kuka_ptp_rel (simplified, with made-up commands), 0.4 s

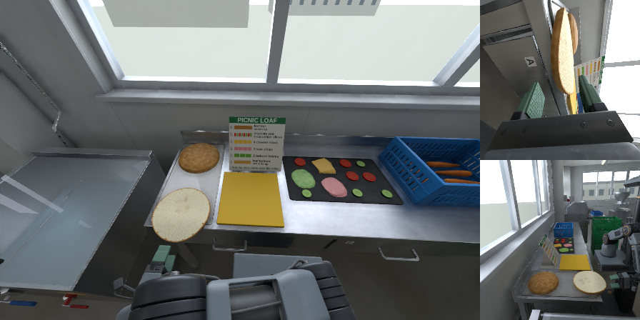R joints -101 51 105 -76 85 67, 162 428 24, 98 0 -17, 17 0 98, 60. Torso joints 519. Base. Camera 20 170 648, 70 3 -72, 4 -100 0

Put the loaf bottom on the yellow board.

PTP_REL {A1 2.73, A2 0.03, A3 0.70, A4 -2.55, A5 -1.22, A6 0.47}
